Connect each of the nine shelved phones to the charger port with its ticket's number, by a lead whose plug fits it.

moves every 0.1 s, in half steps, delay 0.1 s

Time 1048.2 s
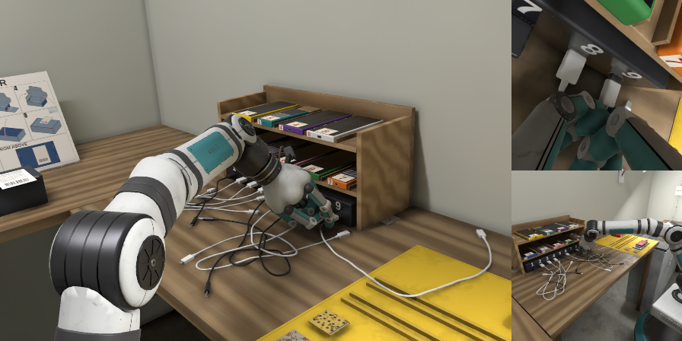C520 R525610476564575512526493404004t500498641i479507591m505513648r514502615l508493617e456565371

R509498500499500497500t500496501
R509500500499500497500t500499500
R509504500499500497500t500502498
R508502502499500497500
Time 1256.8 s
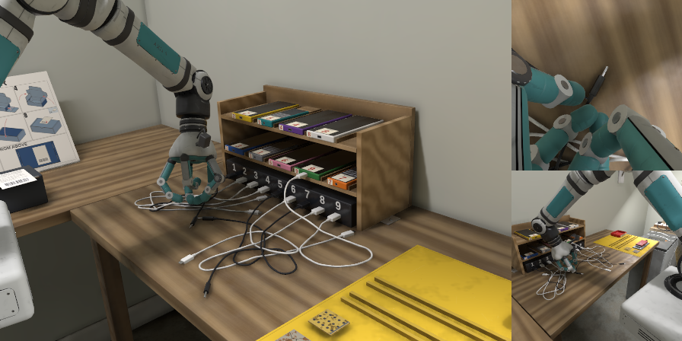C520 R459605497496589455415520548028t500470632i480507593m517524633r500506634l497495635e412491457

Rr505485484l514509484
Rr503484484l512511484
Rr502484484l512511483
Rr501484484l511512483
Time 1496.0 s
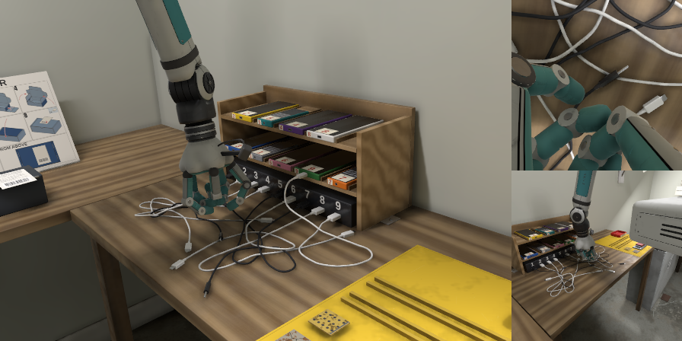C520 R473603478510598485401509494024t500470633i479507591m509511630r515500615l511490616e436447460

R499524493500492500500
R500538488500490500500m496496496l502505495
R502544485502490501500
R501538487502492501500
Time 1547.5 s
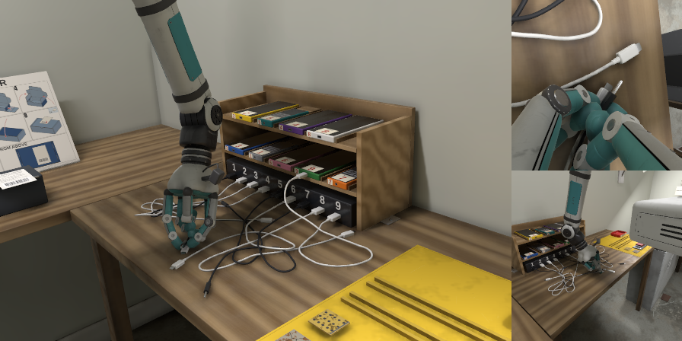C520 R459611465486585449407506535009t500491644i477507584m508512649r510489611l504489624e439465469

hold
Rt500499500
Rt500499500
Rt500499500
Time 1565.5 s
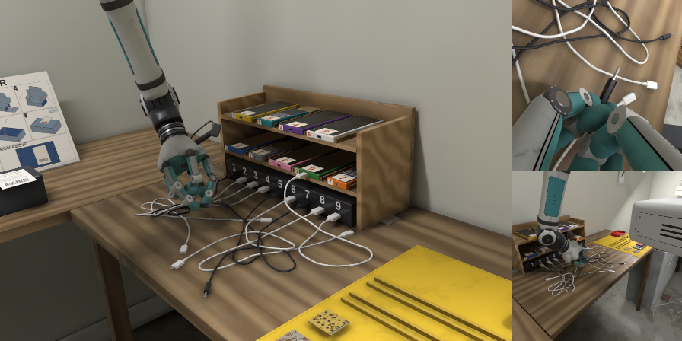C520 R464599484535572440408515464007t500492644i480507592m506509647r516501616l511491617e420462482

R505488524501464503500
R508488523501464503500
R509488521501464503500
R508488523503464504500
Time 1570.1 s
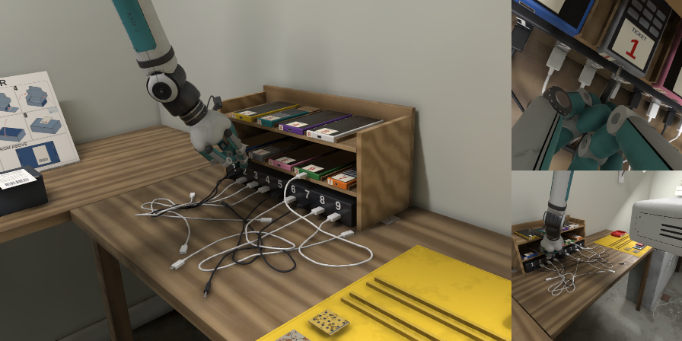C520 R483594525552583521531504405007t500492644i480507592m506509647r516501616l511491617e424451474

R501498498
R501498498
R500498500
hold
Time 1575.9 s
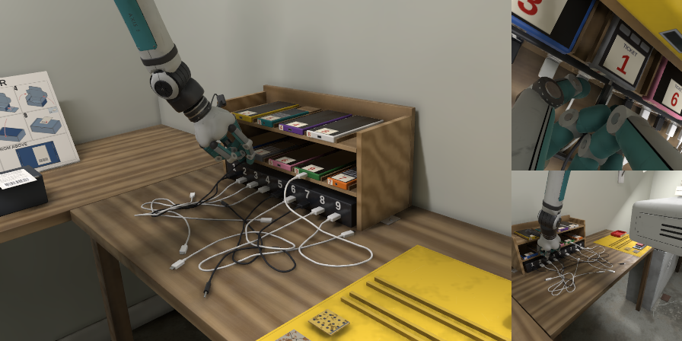C520 R485593527554582517531499405022t500476650i480507592m510515646r515501616l511491618e423452475

R498498495504494505500
R496498491508490507500
R496496491509488509500r497485483l506514483
R496498491508488511500
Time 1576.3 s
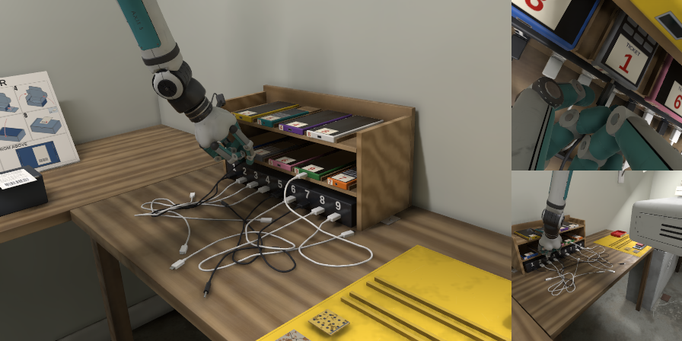C520 R485593527550583523536504407018t500483645i479507591m510515646r515501615l511491616e425451474

R495498493
hold
hold
R499498497502500501500
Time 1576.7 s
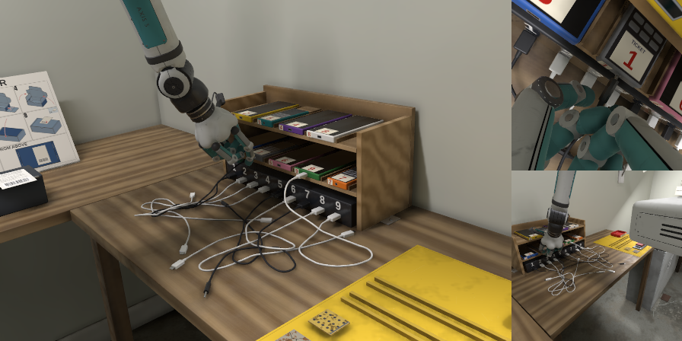C520 R484593526546585527540508408017t500484645i479507591m510515646r515501615l510491616e426450471

hold
hold
R502502497501500498500
R504506497499500497500
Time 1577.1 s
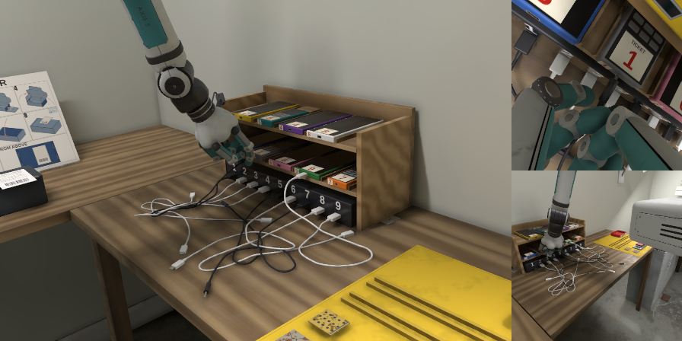C520 R484593526546584528540509409017t500484645i479507591m510515646r515501615l510491616e427450471

hold
hold
hold
Rt500510501m494491499
hold
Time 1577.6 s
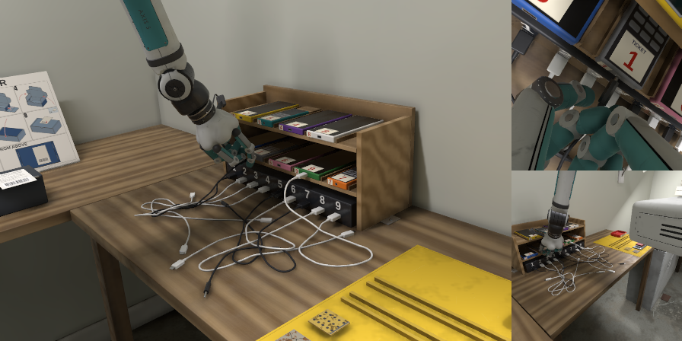C520 R485594526546584527540508409017t500484645i479507591m510515646r515501615l510491616e427451472

Rt500507500m494491498
Rt500504499m496493497
Rt500508495m494491495
Rt500512491m492488494
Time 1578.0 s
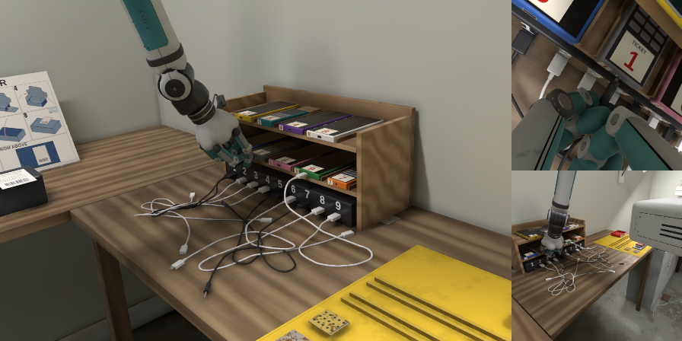C520 R485594526546584527540508409007t500491647i479507591m505508646r515501615l510492616e427451472

Rt500512491m492488494
Rt500512491m492486492
Rt500510491
Rt500504497m496495496
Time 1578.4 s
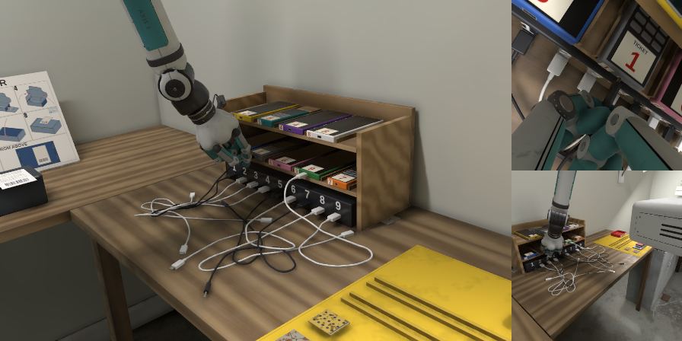C520 R485594526546584527540508409001t500497642i479507591m504505646r515500615l510492616e427451472

Rt500502499m498497497r497485483
Rt500501500m498497497
Rt500501500m498497497
hold
Rt500491503m506509501
Rt500485500m505509501
Rt500483503m505509501
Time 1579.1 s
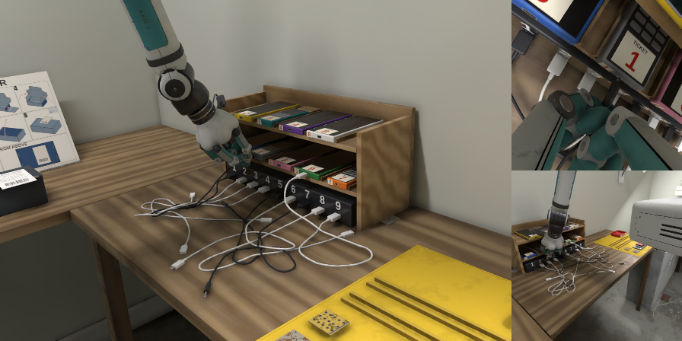C520 R485594526546584527540508409007t500491644i479507591m506509645r515500615l510492616e427451472

Rt500482502m506508500
Rt500482501m507509500
Rt500482500m507509501
Rt500483499
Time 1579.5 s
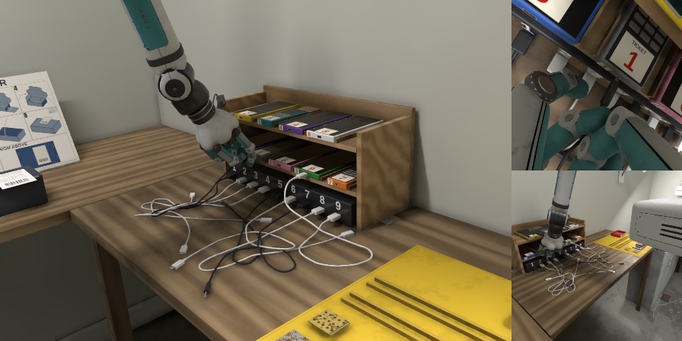C520 R485594526546584527540508409031t500468646i479507591m513519646r515500615l510492616e427451472

Rt500491498m502503501
Rt500497497
Rt500502497
Rt500504497
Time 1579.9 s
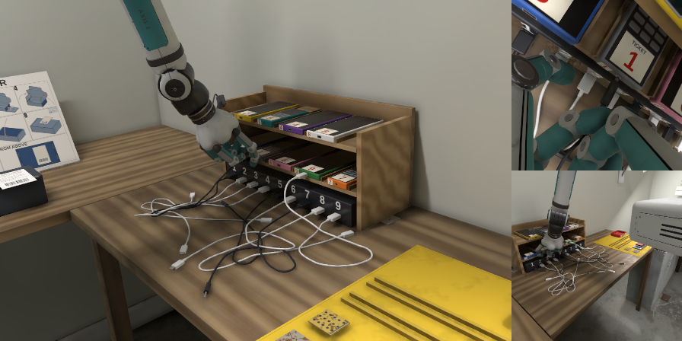C520 R485594526546584527540508409041t500457643i479507591m517523647r515500615l510492616e427451472

Rt500503497
Rt500502498
Rt500489501m495493500
Rt500511499
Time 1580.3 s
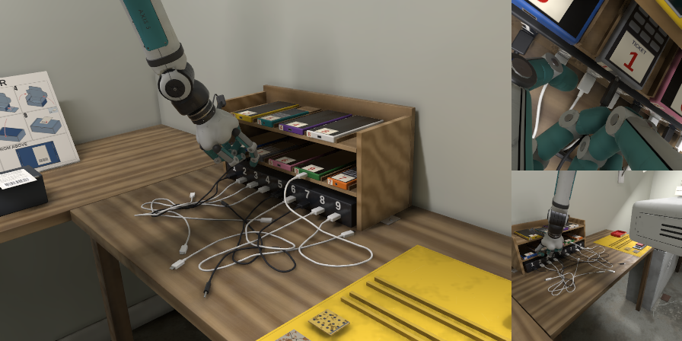C520 R485594526546584527540508409039t500460640i479507591m517523647r515500615l510492616e427451472

Rt500525498
hold
Rt500514499
Rt500504501
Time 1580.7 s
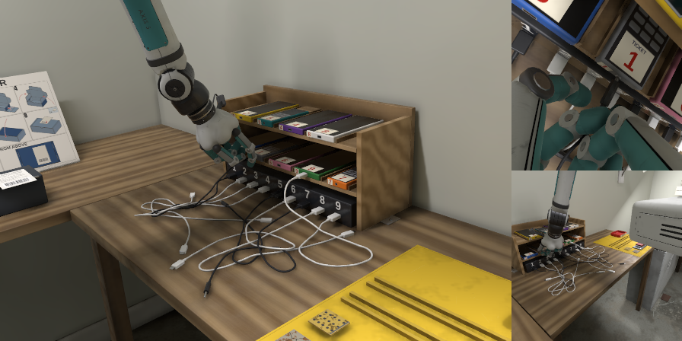C520 R485594526546584527540508409020t500482639i479507591m512516647r515500615l510492616e427451472

Rt500500502
Rt500499502
hold
Rt500498502
hold
Rt500498502
Rt500498502
Rt500487502m505507500
Rt500476502
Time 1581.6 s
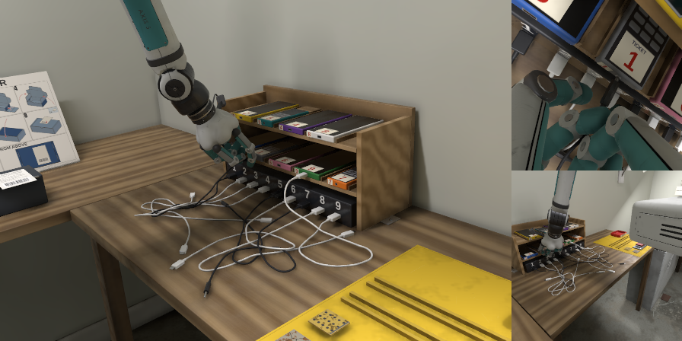C520 R485594526546584527540508409022t500479644i479507591m512516647r515500615l510492616e427451472

Rt500476502
Rt500485500
Rt500494500
Rt500498500
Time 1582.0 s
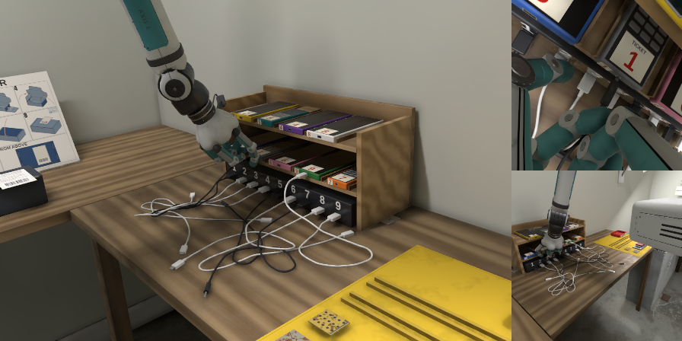C520 R485594526546584527540508409045t500453646i479507591m517523647r515500615l510492616e427451472

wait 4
Rt500505500m495493500
Rt500523500
Rt500523500
hold
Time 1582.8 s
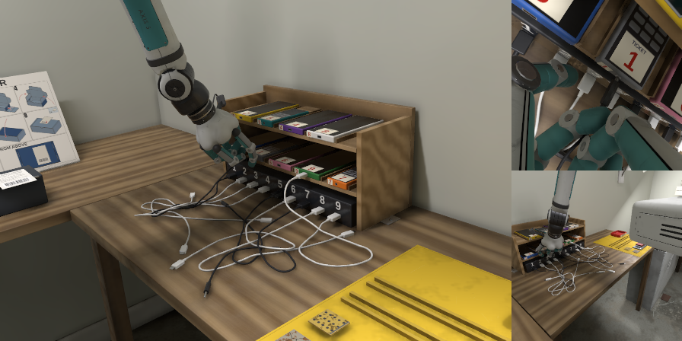C520 R485594526546584527540508409032t500466647i479507591m513518647r515500615l510492616e427451472

hold
hold
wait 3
R499496497501508498500t500501499r499495496l502504496
R498494499501514498500
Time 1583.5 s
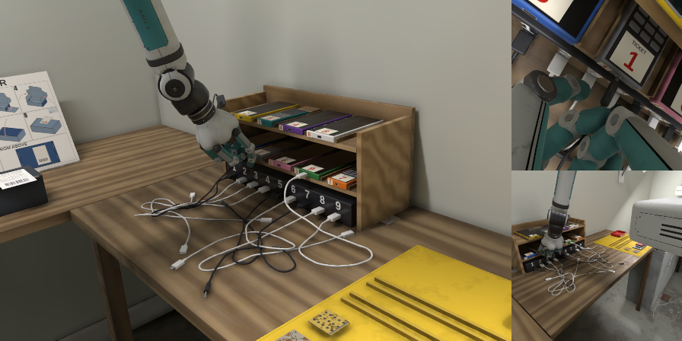C520 R485594526546584527540508409023t500477646i479507591m512516647r515500615l510492616e427451472

R496494500500516500500t500501499
R497494498500516500500t500501499r499496496l502504496
R497496496498510499500t500501499
R499498497t500501499
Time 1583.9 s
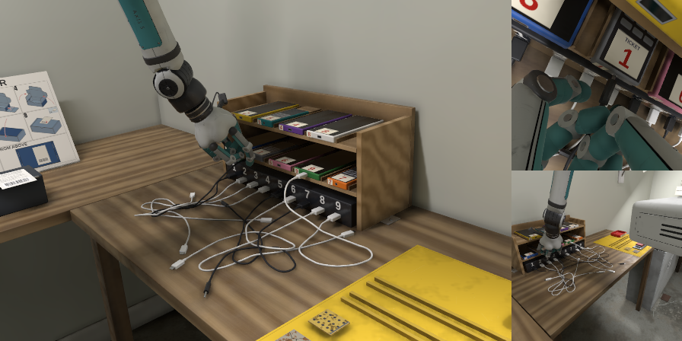C520 R485593526550584522529508405022t500478645i479507591m512516647r515501615l510491617e425451473

R499498497500502500500t500502499
Rt500502499
hold
R499498497502500501500t500501499
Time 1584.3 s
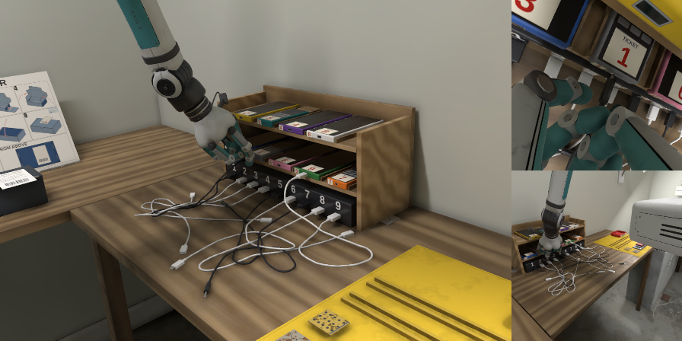C520 R484593526550584520527507404021t500480644i479507591m512516647r515501615l510491617e424451474

R500498496510500506500
R502496497516500511500
R500496496516498513500
R500498496514498512500
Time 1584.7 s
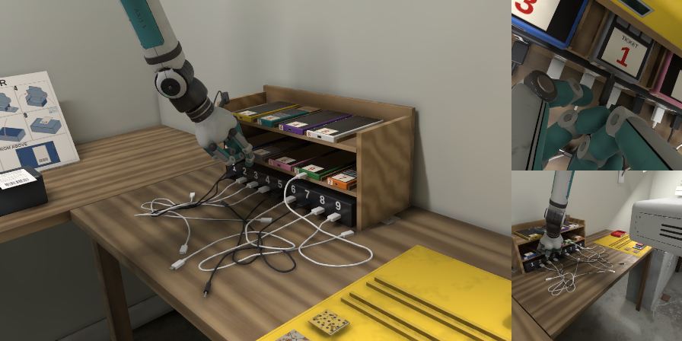C520 R485593527545585527526516405020t500481643i479507591m512516647r515501615l510491617e427449471

R500500496513500510500
R500498496508500507500
R497498496
hold
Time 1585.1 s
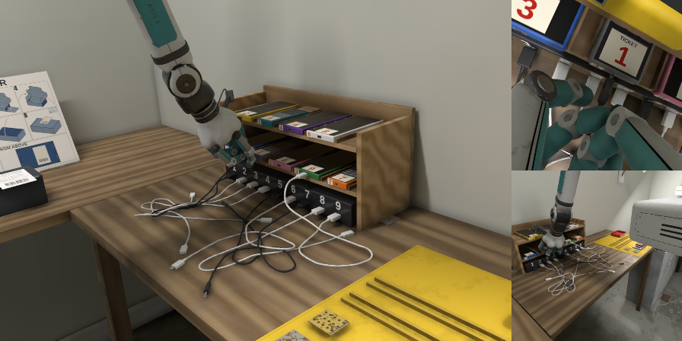C520 R485593526540586533526524406020t500481643i479507591m512516647r515501615l510491617e429449469

hold
R499496497499500497500
R498496499496500495500
R497496501491500491500
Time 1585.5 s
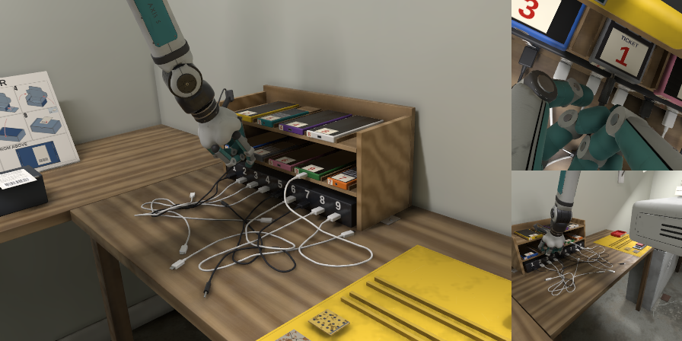C520 R485593526540585533526524406020t500481643i479507591m512516647r515501615l510491617e429449469

R498496499488500489500
R497496496487502490500
R497496498489502491500
R497496498490500492500
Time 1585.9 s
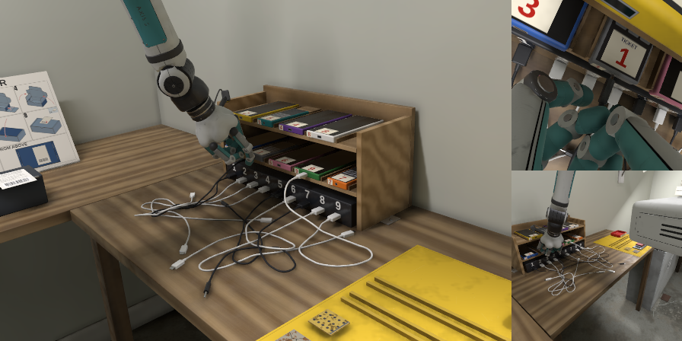C520 R484592526546585526527514405020t500481643i479507591m512516647r515501615l510491617e426449472

R497496496492500493500
hold
hold
hold
